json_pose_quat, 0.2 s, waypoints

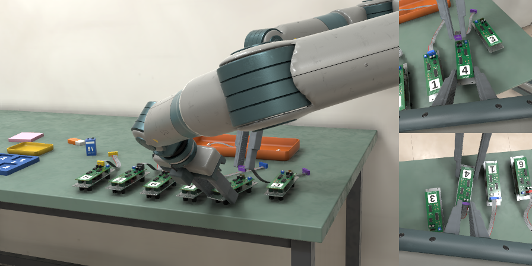R 656 100 60, 3 34 -94, 100 -9 0, 17. L 658 194 20, -6 -70 -71, -100 9 0, 39. Camera 44 1191 446, 54 -81 -24, -84 -54 -4
{"right": {"position": [0.656, 0.100, 0.060], "rotation": [0.118, -0.728, -0.663, -0.130], "gripper": 0.017}, "left": {"position": [0.658, 0.194, 0.020], "rotation": [0.282, 0.624, -0.681, 0.258], "gripper": 0.039}}

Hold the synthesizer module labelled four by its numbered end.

{"right": {"position": [0.656, 0.100, 0.059], "gripper": 0.000}, "left": {"position": [0.658, 0.194, 0.019], "rotation": [0.280, 0.625, -0.682, 0.256], "gripper": 0.029}}
